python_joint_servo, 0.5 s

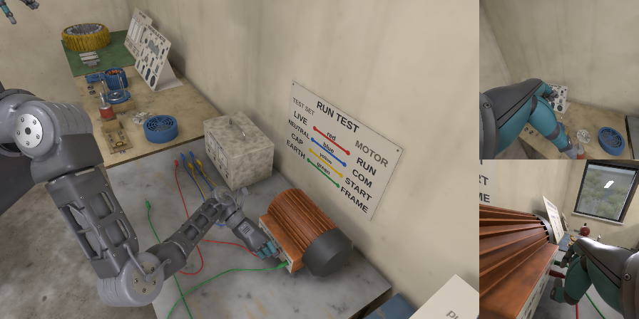R joints -32 29 17 101 -26 -98 135, 196 -666 47, 4 -54 -84, -68 -63 37, 12, tips 17 28 107, 17 67 107, 7 44 68, -10 41 60. L joints 53 47 -5 104 67 -90 33, 573 318 561, 20 -47 -86, -98 -2 -22, 96, tips 15 12 123, 21 -106 124, 4 -106 125, -13 -107 122. Torso joints 449. Base. Camera -310 -702 840, 73 20 -65, 26 -96 0
right.servo_j([-0.550, 0.509, 0.301, 1.767, -0.453, -1.706, 2.351])
right.gripper.move(0.012)
right.move_thumb(0.017, 0.028, 0.107)
right.move_index(0.017, 0.067, 0.107)
right.move_middle(0.007, 0.044, 0.068)
right.move_ring(-0.010, 0.041, 0.060)
left.servo_j([0.922, 0.812, -0.084, 1.818, 1.177, -1.577, 0.582])
left.gripper.move(0.096)
left.move_thumb(0.015, 0.012, 0.123)
left.move_index(0.021, -0.106, 0.124)
left.move_middle(0.004, -0.106, 0.125)
left.move_ring(-0.013, -0.107, 0.122)
torso.move(0.449)
base.move(0.000, 0.000, 0.000)

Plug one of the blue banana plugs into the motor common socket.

right.servo_j([-0.602, 0.540, 0.224, 2.052, -0.443, -1.793, 2.234])
right.move_thumb(0.018, 0.028, 0.106)
right.move_index(0.018, 0.066, 0.108)
right.move_middle(0.007, 0.043, 0.074)
right.move_ring(-0.010, 0.040, 0.065)
left.servo_j([0.924, 0.811, -0.085, 1.817, 1.177, -1.577, 0.582])
